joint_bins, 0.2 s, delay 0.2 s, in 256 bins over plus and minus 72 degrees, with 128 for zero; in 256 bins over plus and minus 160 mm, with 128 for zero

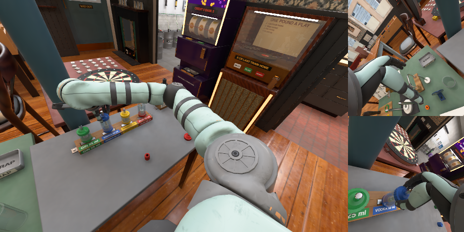R joints 75 51 -57 98 98 -139 156, 568 -229 120, 1 -1 -100, 63 -78 1, 33, tips 12 15 104, 17 61 105, 3 61 105. L joints 97 75 -61 113 109 -101 93, 516 206 284, 0 0 -100, -100 0 0, 81, tips 13 10 103, 18 -89 104, 3 -90 105. Torso joints 233. Base. Head -52 37. Camera 119 -68 515, 40 -63 -67, -78 -61 11

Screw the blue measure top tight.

127 128 129 129 126 130 125 109 126 119 129 128 134 129 128 132 129 128 128 128 128 128 128 128 255 128 128 128 128 128 128 128 128 128 128 128 128 128 128 128
